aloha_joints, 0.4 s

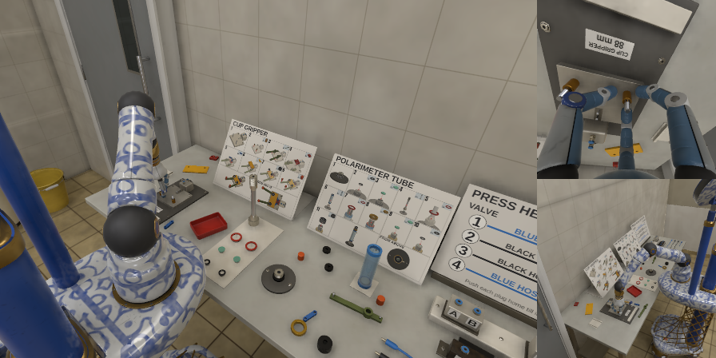R joints -47 56 9 82 -16 39 -11, 405 444 839, 8 3 -100, 24 97 5, 32, tips 0 -24 146, 20 12 146, -21 12 146. Torso joints 585. Base. Camera -164 -531 1631, 66 49 -57, 61 -79 2
[-0.823, 0.982, 0.164, 1.425, -0.280, 0.688, -0.200, 0.22, 0.000, -0.024, 0.146, 0.020, 0.012, 0.146, -0.021, 0.012, 0.146, 0.585, 0.000, 0.000, 0.000]

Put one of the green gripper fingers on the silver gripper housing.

[-0.819, 0.947, 0.170, 1.440, -0.276, 0.709, -0.204, 0.33, 0.000, -0.031, 0.146, 0.026, 0.016, 0.146, -0.027, 0.015, 0.146, 0.585, 0.000, 0.000, 0.000]
